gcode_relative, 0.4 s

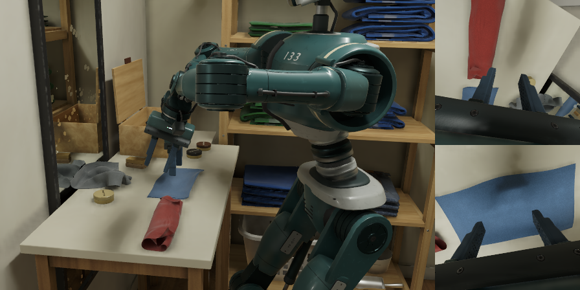R 349 -266 55, 0 -1 -100, -35 -94 1, 78. L 429 -10 161, 32 -12 -94, 91 -23 34, 38. Base. Camera 527 1046 542, -22 -93 -30, -97 22 2

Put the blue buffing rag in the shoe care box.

T1 G91 G1 X-0.4 Y-1.9 Z-28.7 A-0.1 B0.1 C0.3 S78.0
